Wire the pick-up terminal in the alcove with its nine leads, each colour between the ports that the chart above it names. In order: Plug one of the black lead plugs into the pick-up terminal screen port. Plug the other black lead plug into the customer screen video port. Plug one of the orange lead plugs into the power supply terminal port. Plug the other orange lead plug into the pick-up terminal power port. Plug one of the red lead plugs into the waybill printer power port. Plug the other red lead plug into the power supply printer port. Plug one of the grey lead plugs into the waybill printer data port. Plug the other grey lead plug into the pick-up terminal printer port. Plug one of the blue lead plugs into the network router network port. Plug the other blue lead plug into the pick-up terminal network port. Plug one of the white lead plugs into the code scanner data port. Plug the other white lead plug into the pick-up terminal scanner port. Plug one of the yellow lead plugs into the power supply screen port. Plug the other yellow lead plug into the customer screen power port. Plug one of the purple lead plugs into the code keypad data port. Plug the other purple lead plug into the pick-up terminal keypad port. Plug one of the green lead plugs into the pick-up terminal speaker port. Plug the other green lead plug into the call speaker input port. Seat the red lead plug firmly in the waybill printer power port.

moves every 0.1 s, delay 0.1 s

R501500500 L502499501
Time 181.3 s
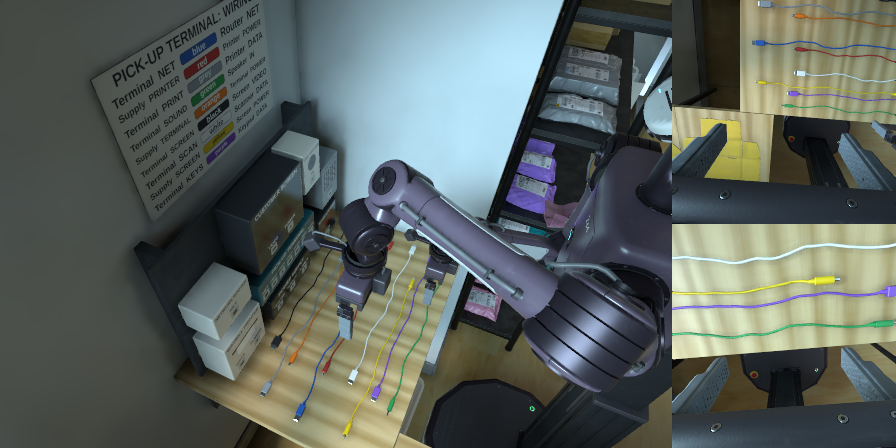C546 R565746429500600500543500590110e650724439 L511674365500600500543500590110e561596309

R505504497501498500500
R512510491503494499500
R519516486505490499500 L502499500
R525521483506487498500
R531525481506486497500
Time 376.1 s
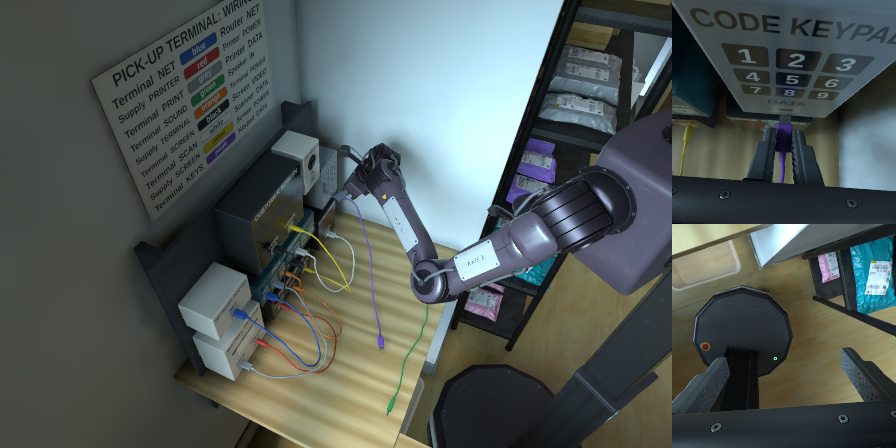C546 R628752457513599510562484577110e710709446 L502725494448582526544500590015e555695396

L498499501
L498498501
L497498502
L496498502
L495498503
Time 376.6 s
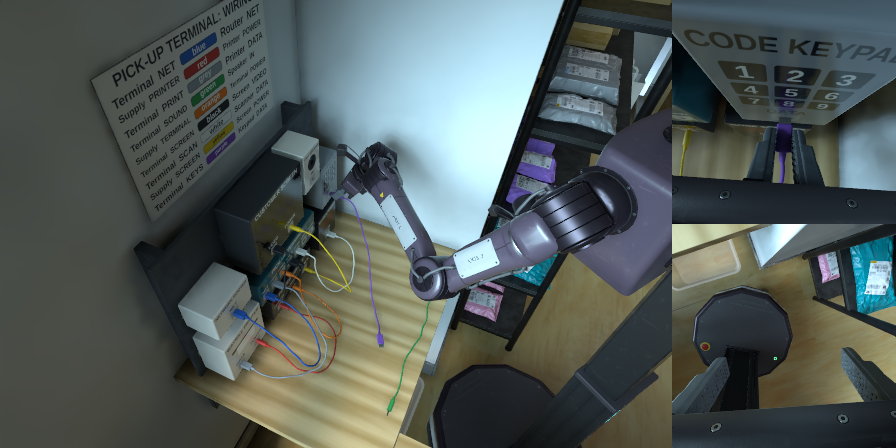C546 R628752457513599510562484577110e710709446 L501725495449582525544500590015e554694397

L493497504
L492497504
L491498505
L493498504
hold
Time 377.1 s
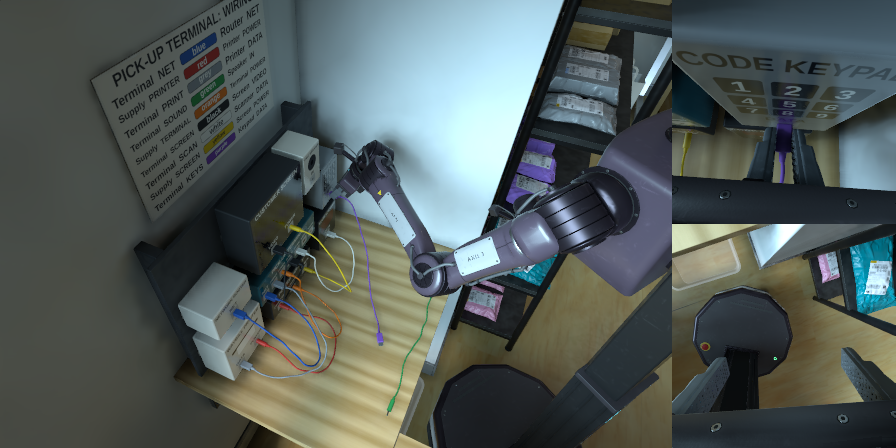C546 R628752457513599510562484577110e710709445 L499725496449583524544501590015e554693399

L497498501
L500498500
L501498499
L502498499
L502498499
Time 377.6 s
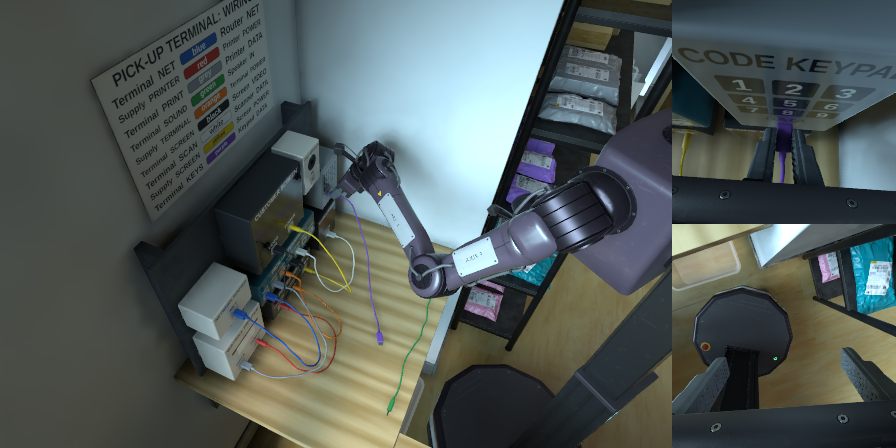C546 R627752457513599510562484577110e710709446 L499725496449582525544500590015e554694398

hold
L502498499
hold
L502498499500500500517
hold
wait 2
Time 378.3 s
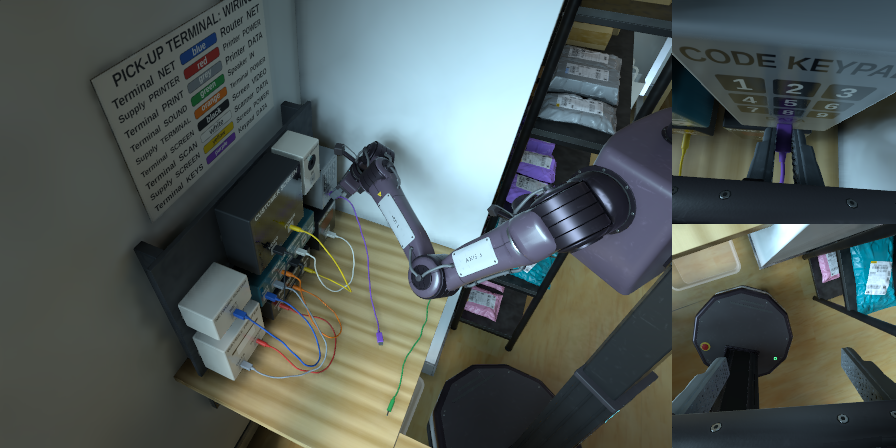C546 R628752457513599510562484577110e710709446 L499725496449582525544500590015e554694398

hold
hold
L502499499
L506497497
L512494494
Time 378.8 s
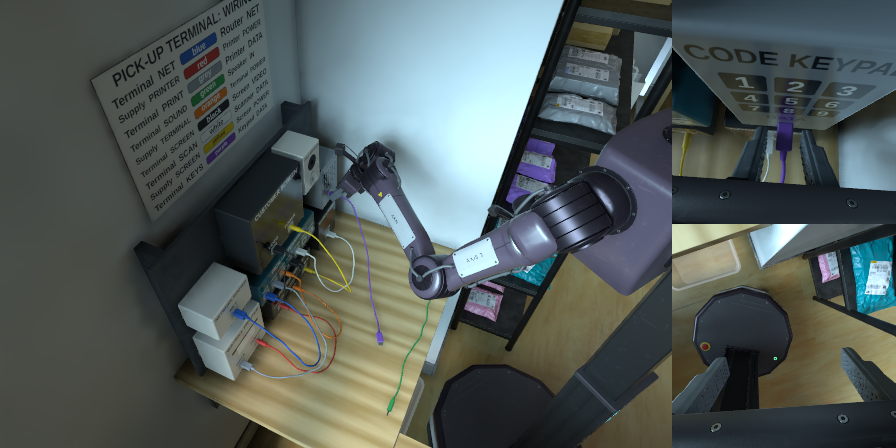C546 R628752457513599510562484577110e710709446 L500724495448582525544500590032e555694397

L522495489499496499500
L529497484499492497500
L534501480498488496500
L535505477498485495500
L532509475498483495500
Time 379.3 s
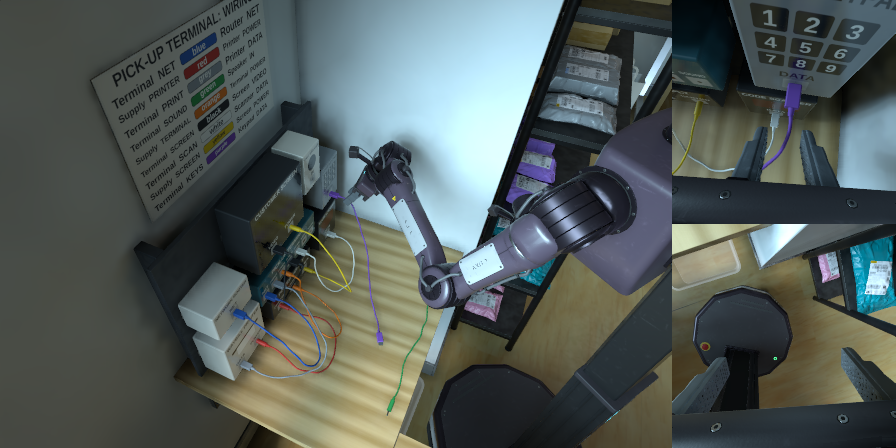C546 R628752457513599510562484577110e710709446 L514724487450585517531500595032e563700394

L527511474499483495500
L521514471499483497500e510506489
L516516467499482498500
L511517465500482499500
L509518464500483500500
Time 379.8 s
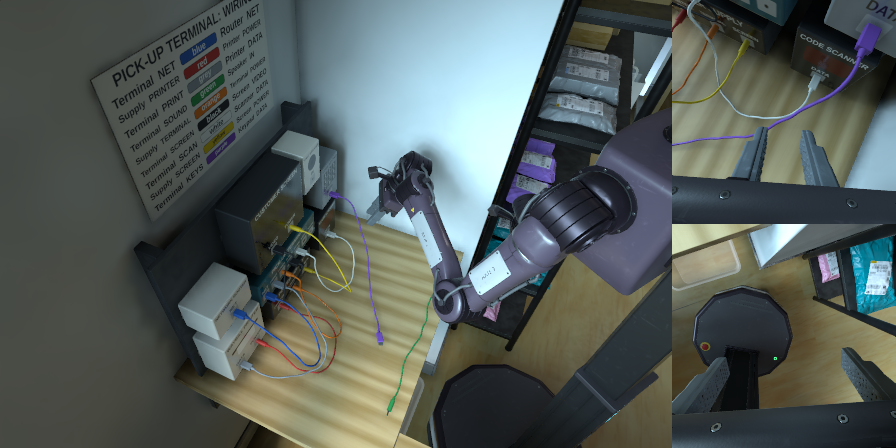C546 R628752457513599510562484577110e710709446 L526731471453588500498499600032e568703384

L508519464500483500500
L508519463500482500500
L509519464499482500500
L509518464499483500500
L509519464500483500500
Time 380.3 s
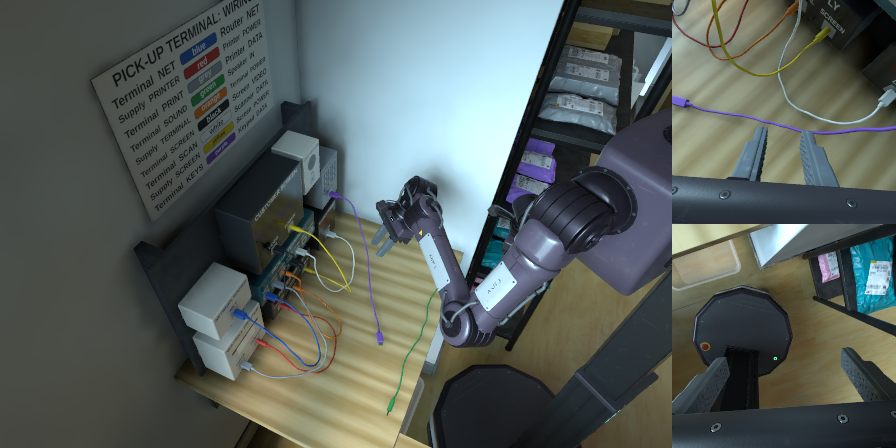C546 R628752457513599510562484577110e710709445 L530742452455588484465500594032e569703371

L508519463500483500500
L509518464500483500500
L509518464500483500500
L509518464499483500500
L508518465499482501500
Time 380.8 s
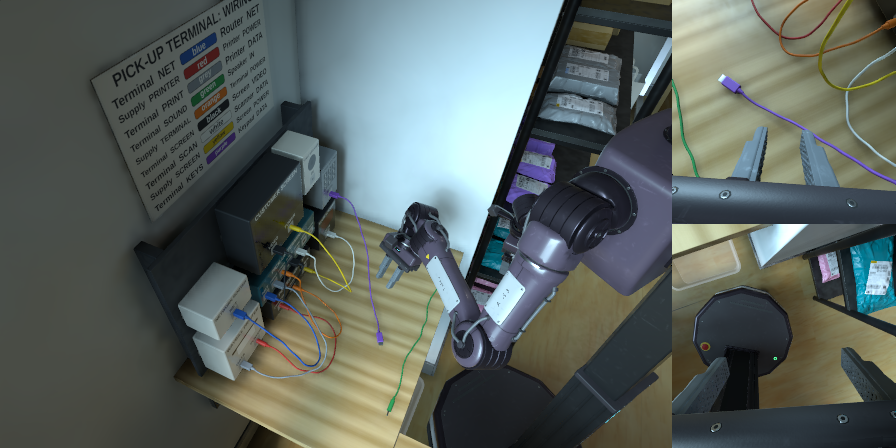C546 R628752457513599510562484577110e710709445 L534753431463588470436499577032e574701358

L506518468499482501500
L503516470499483501500
L499514474498483501500
L496512478497483502500
L493511481496484502500
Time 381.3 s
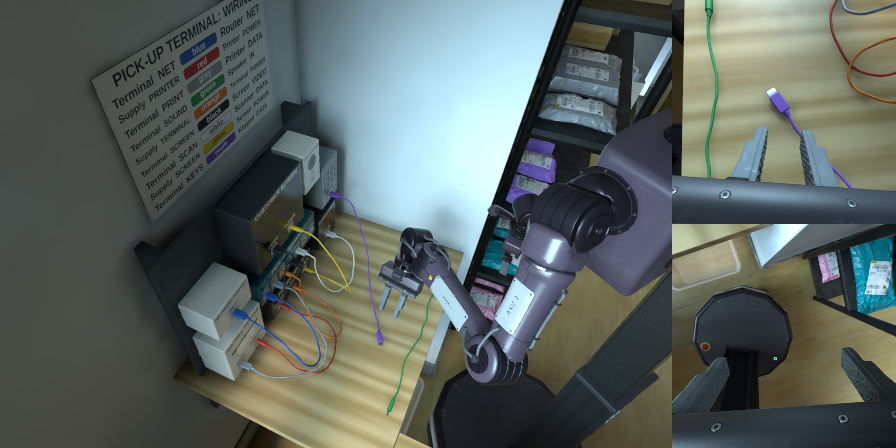C546 R628752457513599510562484577110e710709445 L535763415474587457414500552032e577700354

L492510483496485502500
L493509486496486502500
L494506488497488501500
L496504492498492501500
L499502496499496501500
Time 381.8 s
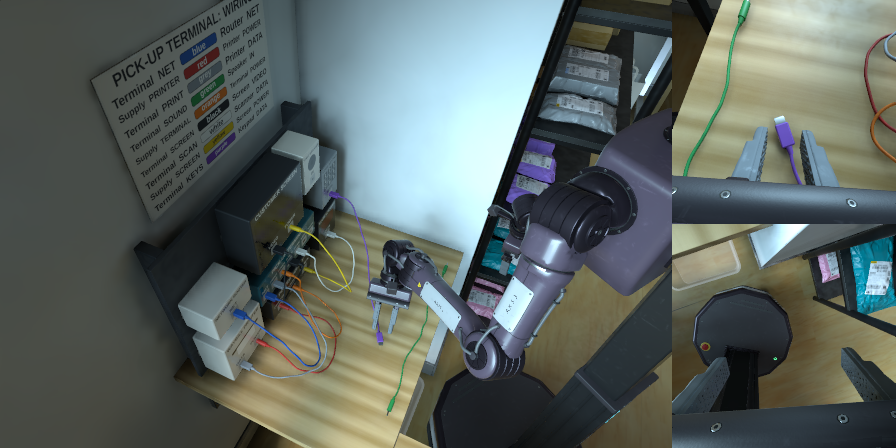C546 R628752457513599510562484577110e710709445 L530768407485583446404500527032e577702357

L500500498
hold
L501499499500500500500
hold
L502500500
L502504500
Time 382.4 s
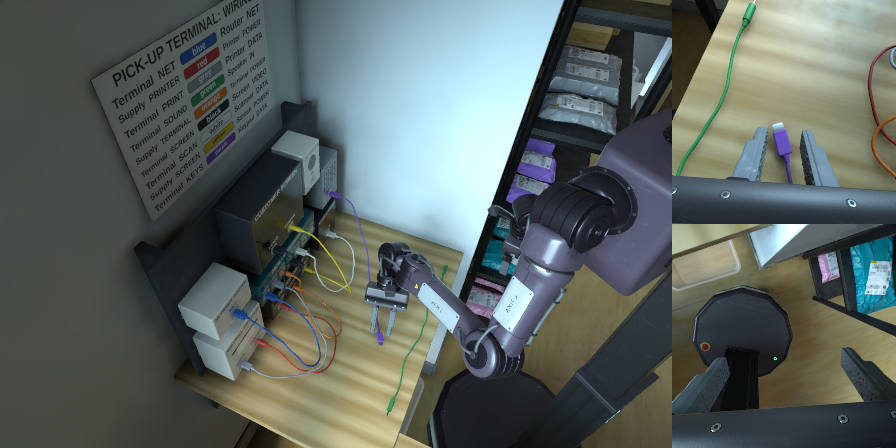C546 R628752457513599510562484577110e710709445 L530768406486582445403500525032e577702358

L501509500
L501510499
L502509499
L502508500
L501505500
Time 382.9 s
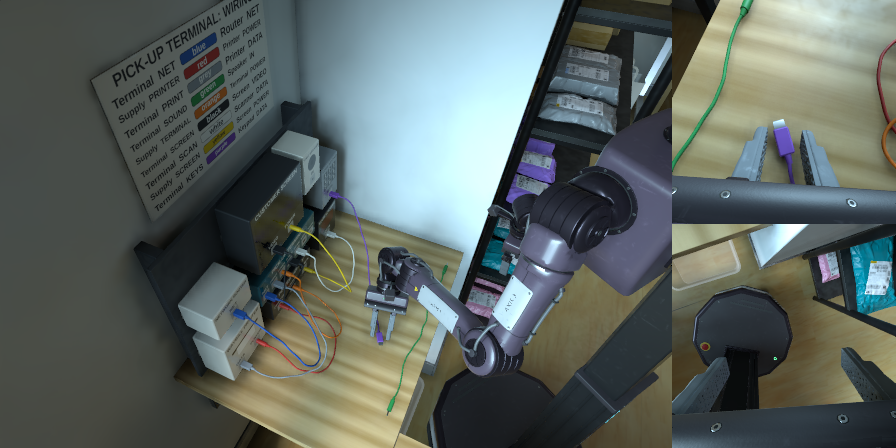C546 R628752457513599510562484577110e710709445 L530774406486582445403500525032e577702359

L501502500
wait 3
L501499499500500500468
hold
L501499500
hold
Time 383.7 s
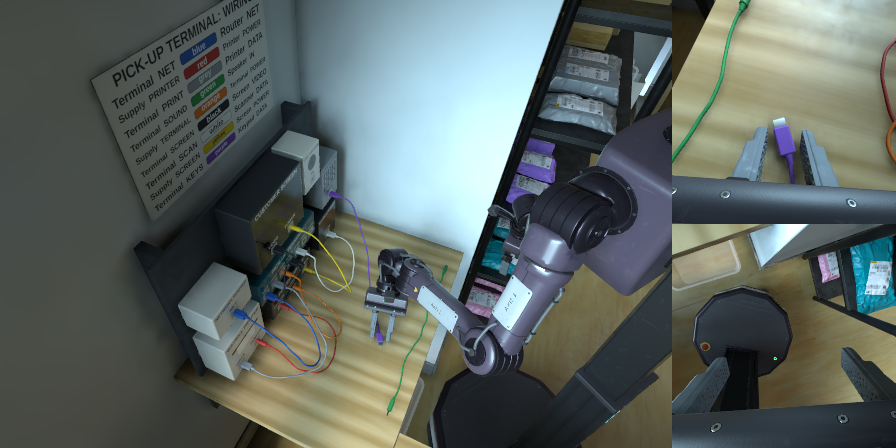C546 R628752457513599510562484577110e710709445 L530774406486582445403500525032e577703359

hold
hold
hold
hold
L502496500500502500500
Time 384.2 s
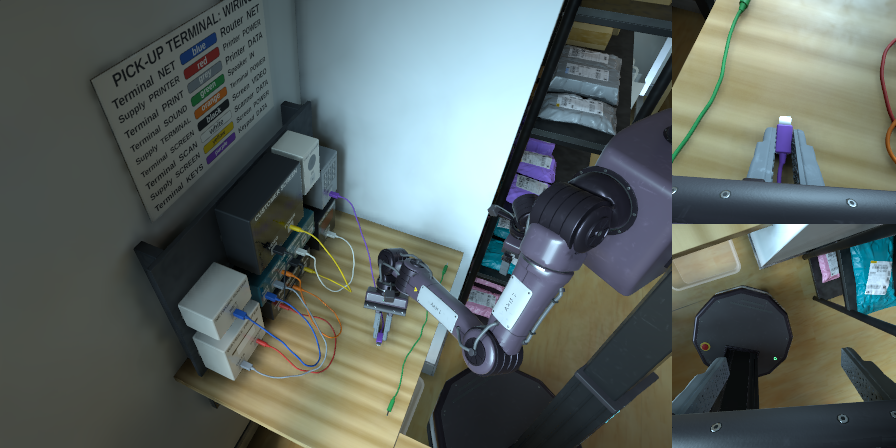C546 R628752457513599510562484577110e710709445 L530774406486582445403500525015e577703359

L505491502500505500500
L507487506500508500500
L508485511500513500500
L505485516500516500500e494496496
L502486520500518500500
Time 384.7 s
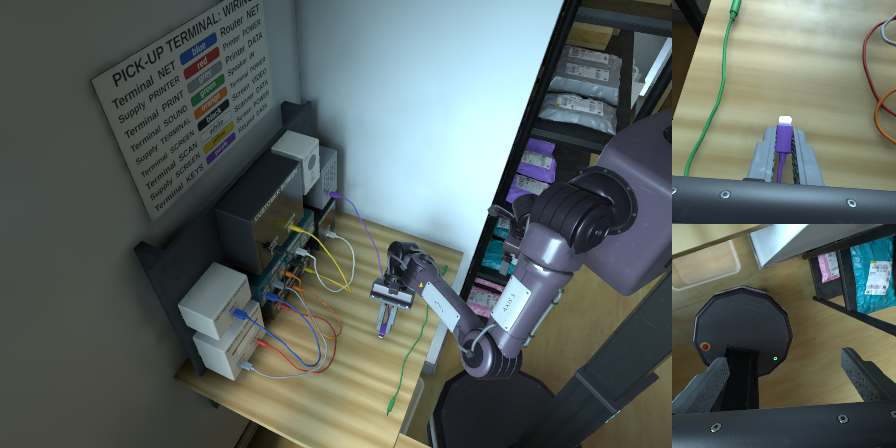C546 R628752457513599510562484577110e710709445 L533768411475582449410500544015e575701356

L499487524501518500500
L497488525501518500500
L496487525500518500500
L497487526500518500500
L497487526501518500500
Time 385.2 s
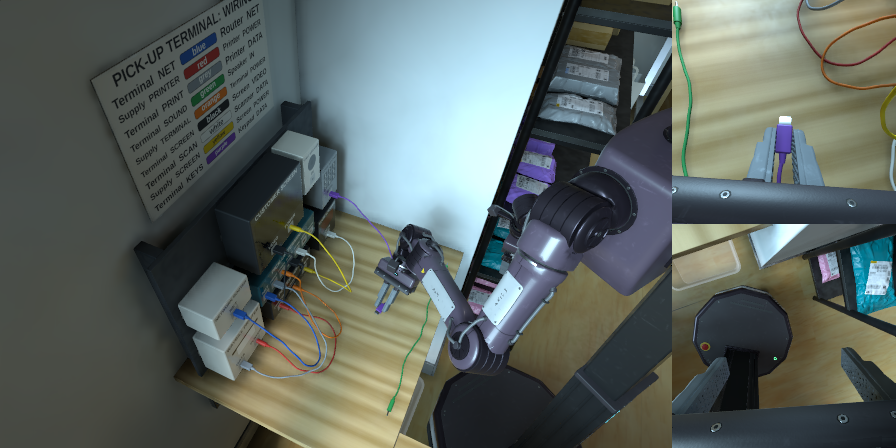C546 R628752457513599510562484577110e710709445 L531761425459582461431500572015e568699359

L497487525501519500500
L496486525500519500500
L496487526500518500500
L497487526500518500500
L497486526500518500500
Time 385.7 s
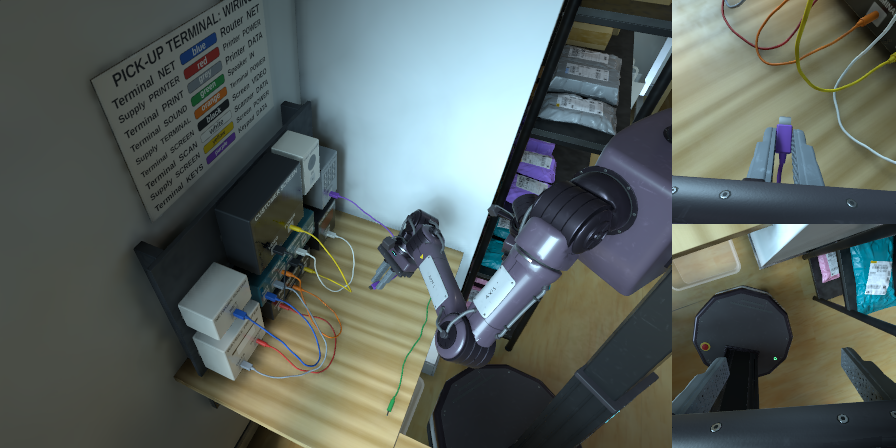C546 R628752457513599510562484577110e710709446 L528754440448583478460500592015e562697363

L495486523500518500500
L492486520501518500500
L488485515501518500500
L484484509500519500500
L479484504500519500500
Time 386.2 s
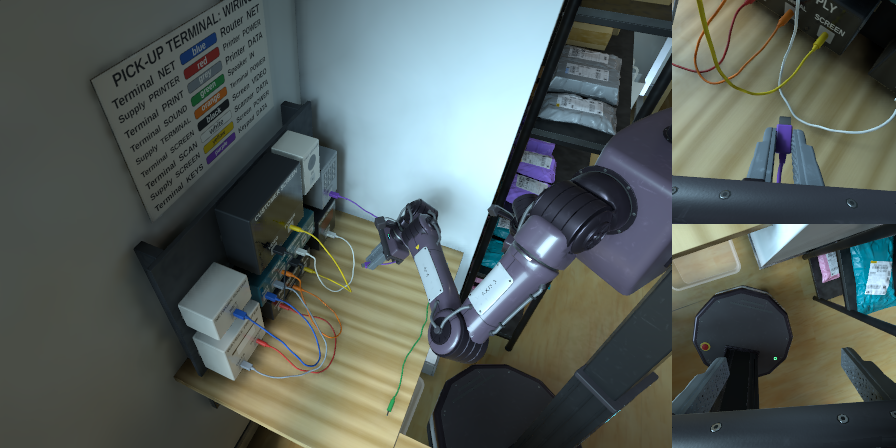C546 R628752457513599510562484577110e710709446 L522747450444583497495500600015e560695362

L476483502500518501500
L475483500500518501500
L474482499500518501500e504500493
L470483501501517501500
L464485504500517501500
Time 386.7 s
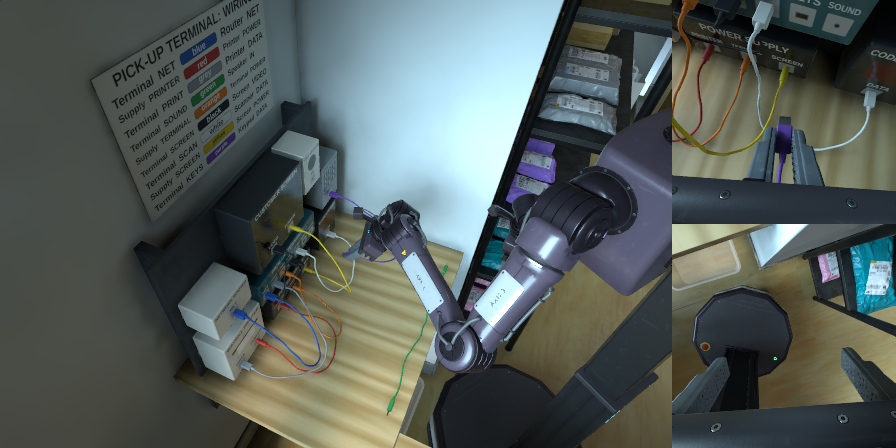C546 R628752457513599510562484577110e710709445 L506738450445582517530500596015e562695357

L463489508500514501500
L466493511500508500500
L473496510500504500500
L484498507
L493498504
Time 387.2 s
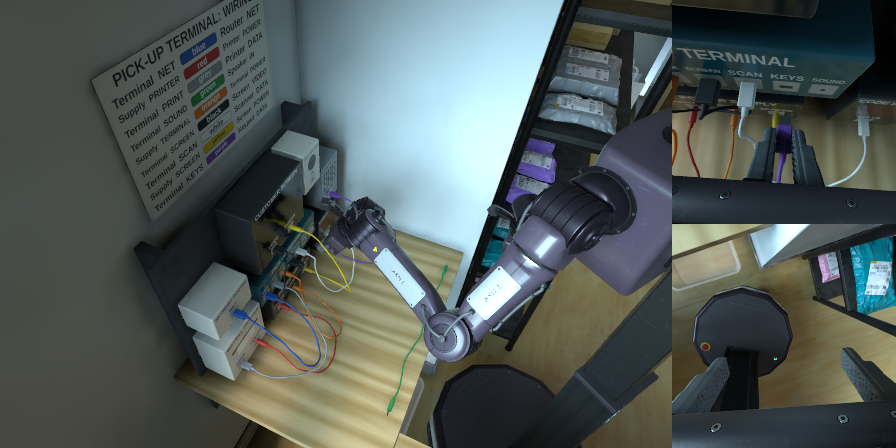C546 R627752457513599510562484577110e710709445 L489735455449582525544500590015e557694364

hold
L501498499
hold
hold
L497499501
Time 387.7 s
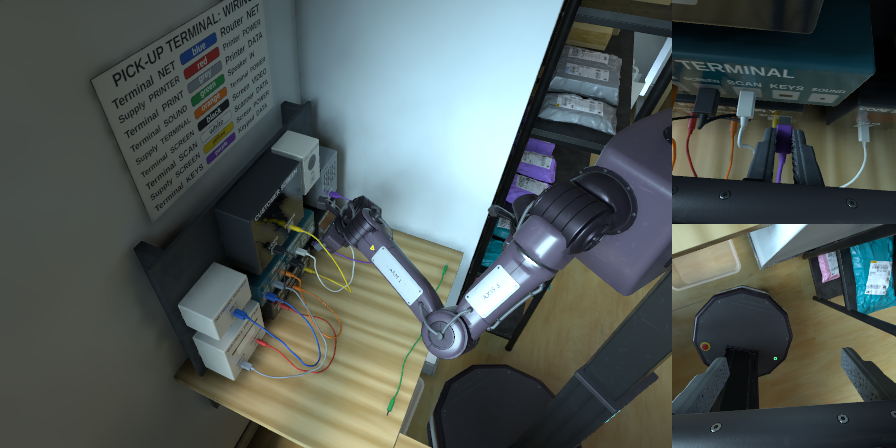C546 R628752457513599510562484577110e710709445 L489735455448582525544500590015e556694365

L492499503501501501500
L491499504
L493499503
L495499503
L496499502
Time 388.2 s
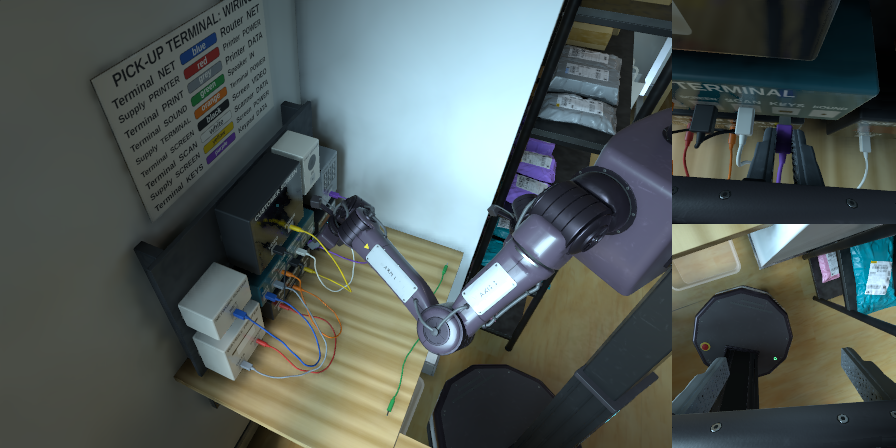C546 R628752457513599510562484577110e710709445 L484735457448581526544499590015e554693367

L498499501
L498498501
L496499502
L495498503
L494498503
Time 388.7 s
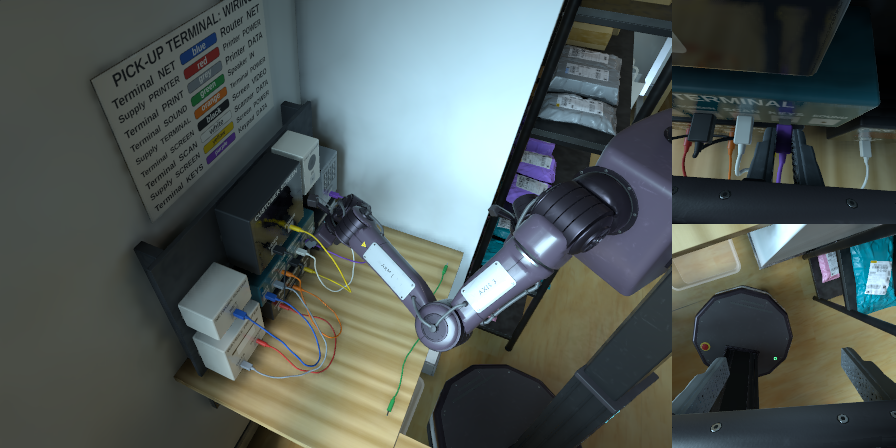C546 R628752457513599510562484577110e710709445 L482735458449582526545500590015e553693369

L493498504
L491498504
L490498505
hold
hold
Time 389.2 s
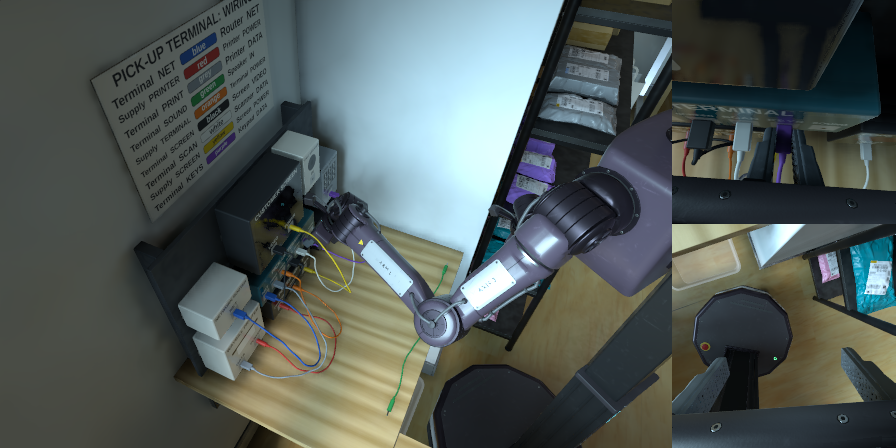C546 R628752457513599510562484577110e710709445 L481735459449582525545500590015e552693371

L496498502
L499498500
L500499500
L501498499
hold
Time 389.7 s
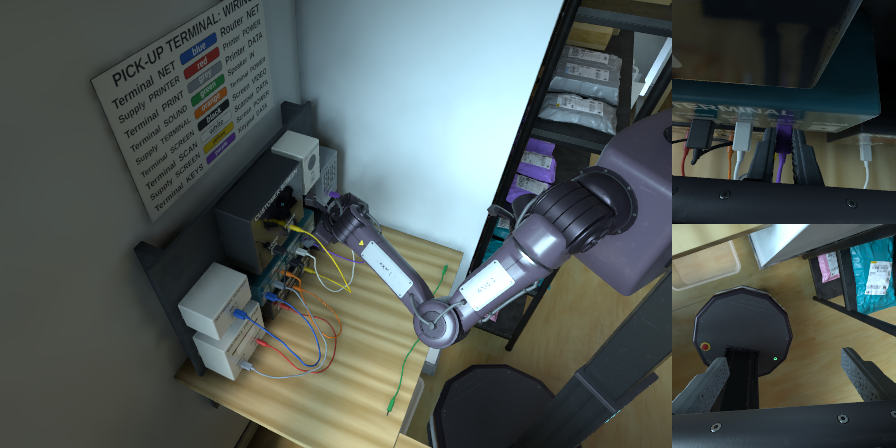C546 R628752457513599510562484577110e710709445 L481735459448582526544500590015e553693369

L501498500
hold
hold
L501498500500500501510
L501498499500500501508
hold
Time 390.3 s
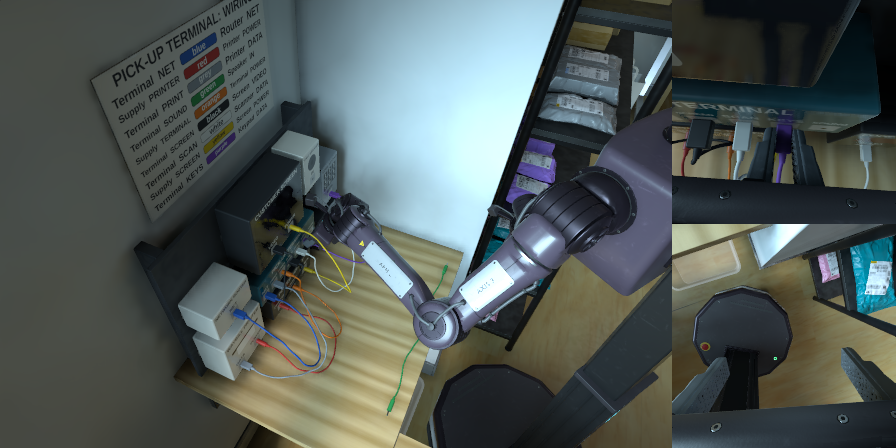C546 R628752457513599510562484577110e710709446 L481735459448581526544500590015e553692369

hold
hold
L502499500500500500500
L503499500
L507497497
L513494494
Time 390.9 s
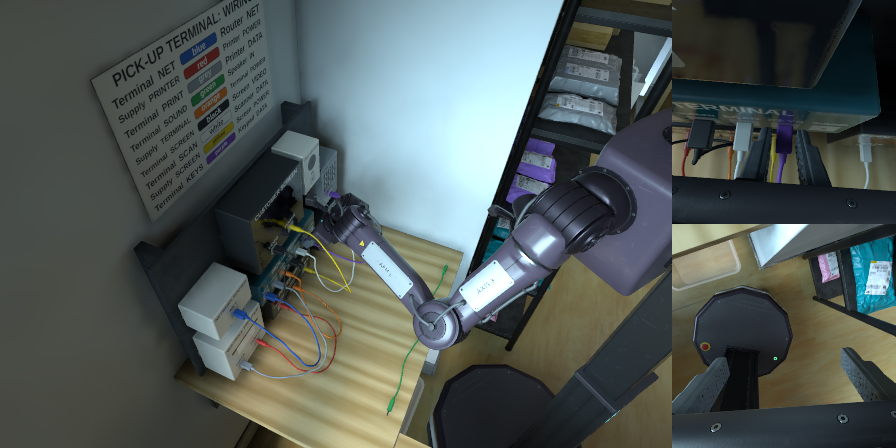C546 R628752457513599510562484577110e710709445 L482735458448581526544500590023e553693368

L522494490e508503489
L532494487500501500500e512504484
L542494486500503499500
L549494489500506499500
L548496497499512500500
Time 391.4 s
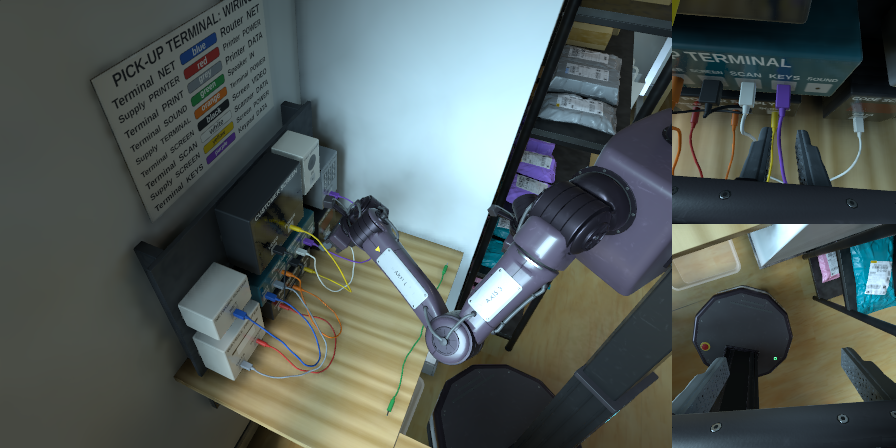C546 R628752457513599510562484577110e710709445 L498732453449582528547499588023e562696359

L545500504499516500500
L541507507500518500500
L539513507501519500500
L538516507501519500500e494482478
L539517507500518501500
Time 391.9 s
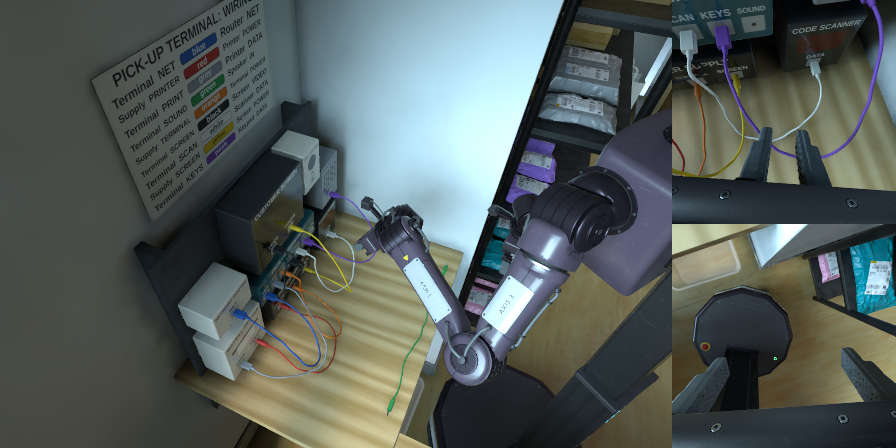C546 R628752457513599510562484577110e710709445 L521735455460581542572500569023e564691347

L539517507500518501500
L539517507501518500500
L538517507501518500500
L539517506501519500500
L539517506501519500500
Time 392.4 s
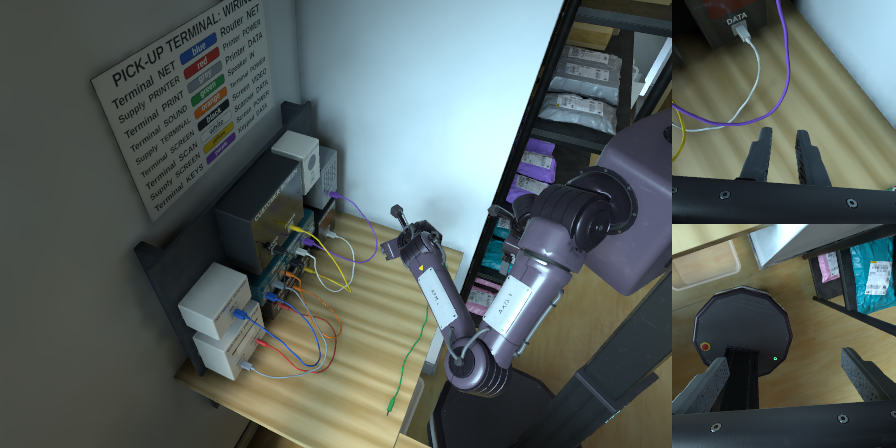C546 R628752457513599510562484577110e710709445 L542745459476581554592500540023e563686342

L539517505501518500500
L539517505501518500500
L539517505501518500500
L538518505500518500500
L538519505499518500500
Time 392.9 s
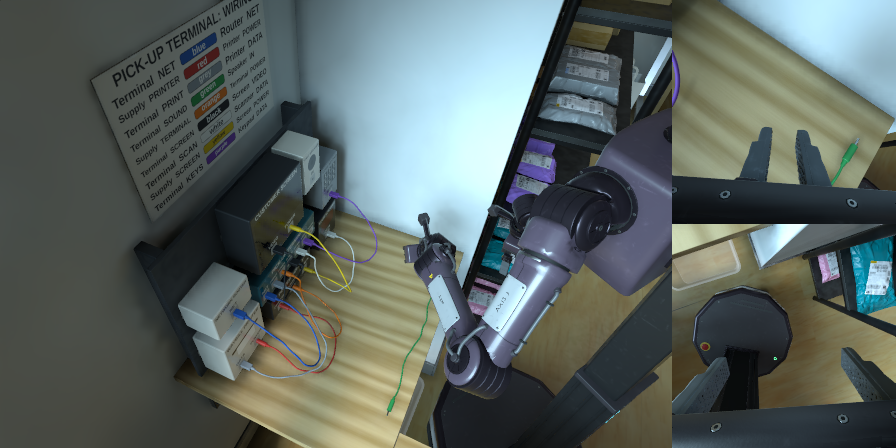C546 R628752457513599510562484577110e710709446 L563755462497580560600500506023e563688344

L538519504499518500500
L537519503499518500500
L531517502499515501500
L525513501499512501500
L518509501499509500500
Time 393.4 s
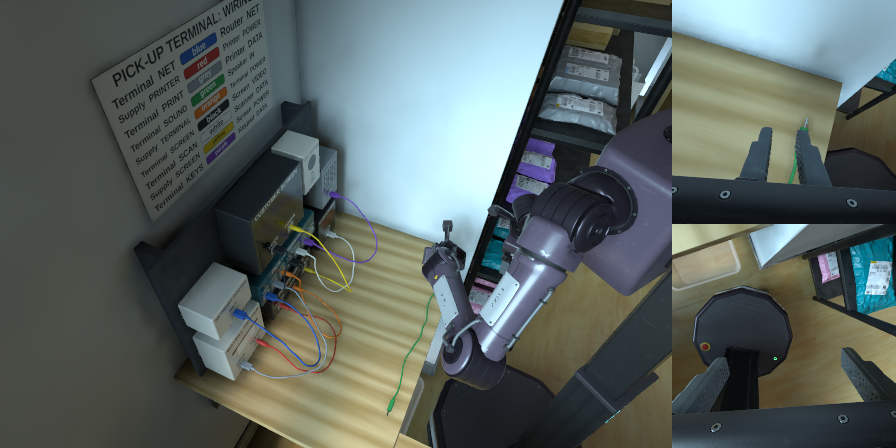C546 R628752457513599510562484577110e710709446 L581766465514581556597501474023e564692351

L511505500499505500500
L505502499500502500500
hold
hold
L501499500
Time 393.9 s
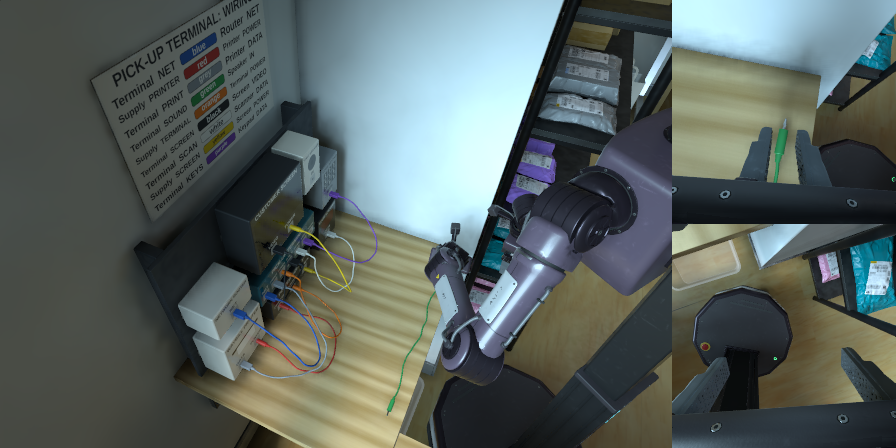C546 R628752457513599510562484577110e710709446 L585768465518582555595500468023e564693352

L502500500
L501505501
L500510501
L501511501
L501509500
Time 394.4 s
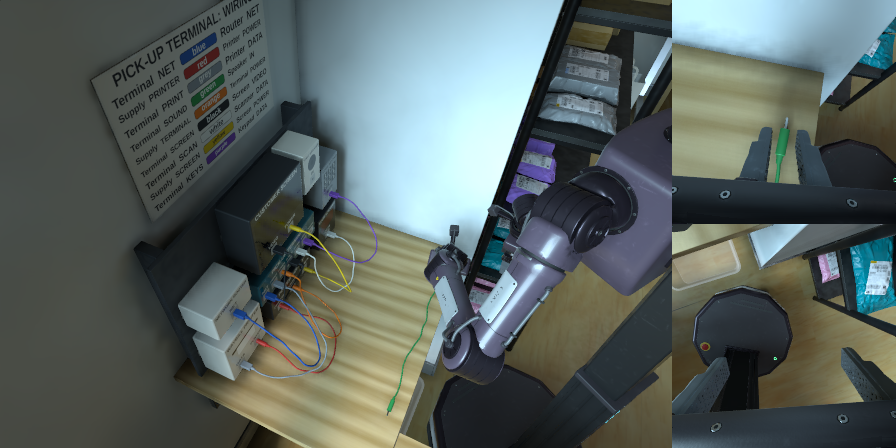C546 R628752457513599510562484577110e710709446 L585772465519582555595500468023e565694353

L500507499
L501505500
L501503500
hold
hold
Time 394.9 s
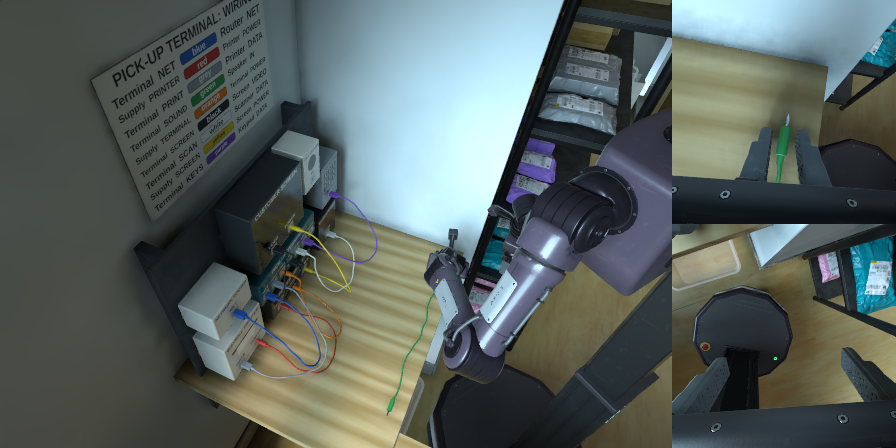C546 R628752457513599510562484577110e710709446 L585774465519582555595500468023e565695354

L501499500500500500477
hold
hold
L502499499
hold
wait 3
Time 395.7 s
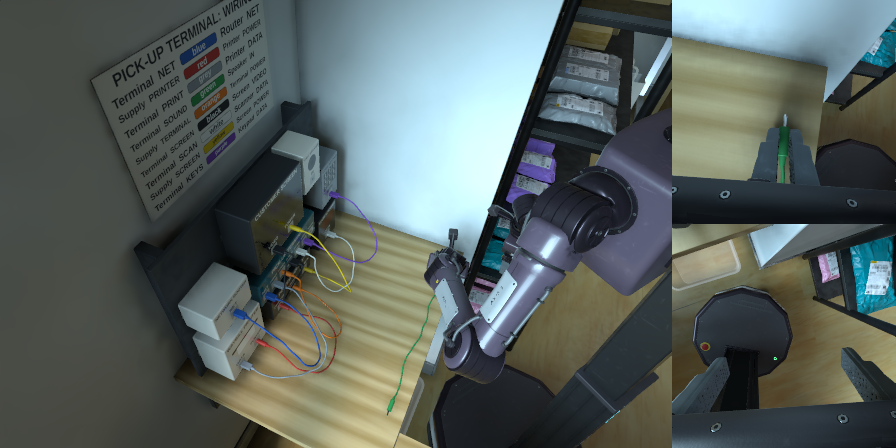C546 R628752457513599510562484577110e710709446 L585774465519582555595500468009e565695354

L500498500
L498492501500498500500
L495484503500495500500
L488476505500490500500
L482471508500485500500
L478472509500483500500
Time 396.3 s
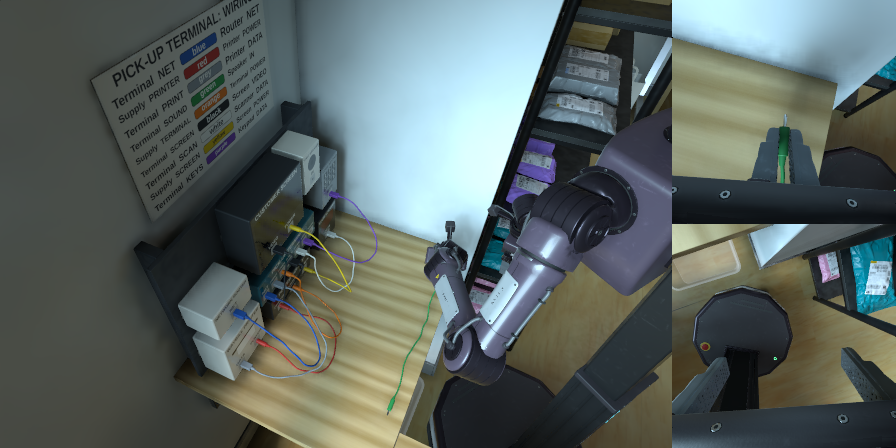C546 R628752457513599510562484577110e710709446 L579765468511582557598500482009e565694352

L476475510501482500500
L475478509501481500500
L474478507500481501500
L472478503500481501500
L468479498500481500500
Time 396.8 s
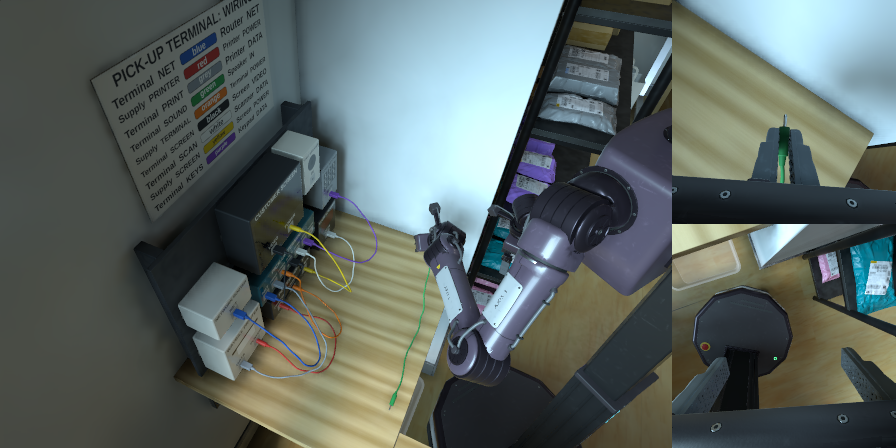C546 R628752457513599510562484577110e710709446 L564752472490581557598500518009e567695352

L464480493500482500500
L461480490500482500500
L460479489500481500500
L460480489500481500500
L460480488499482500500
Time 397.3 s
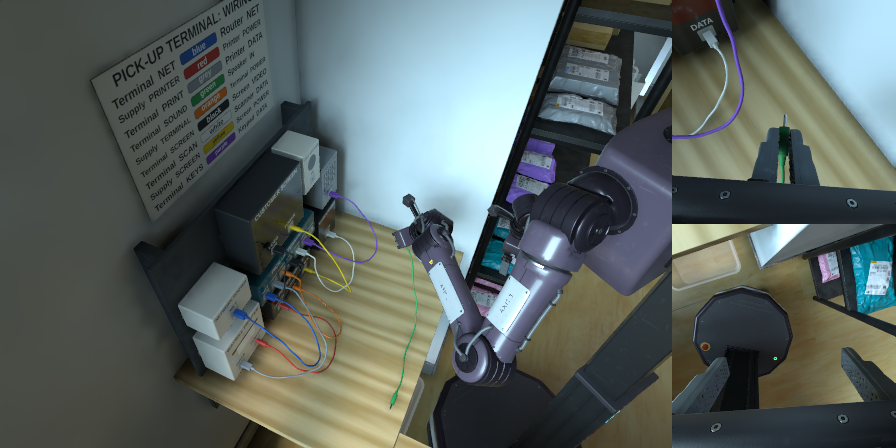C546 R628752457513599510562484577110e710709445 L542741467471581551586499551009e571696351

L460480488499482501500
L461480488500481501500
L461480488500481500500
L461483488499481500500
L461489490499482500500
